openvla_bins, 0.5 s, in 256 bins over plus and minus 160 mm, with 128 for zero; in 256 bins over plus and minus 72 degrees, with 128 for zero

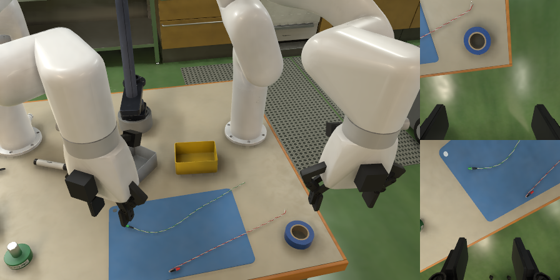R -169 115 596, -1 76 65, 94 24 -26, 51. L 231 103 610, -1 76 65, 100 -4 7, 89. Camera 662, 1 -76 -65

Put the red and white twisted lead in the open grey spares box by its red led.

193 179 163 127 171 165 86 128 128 128 128 128 128 255
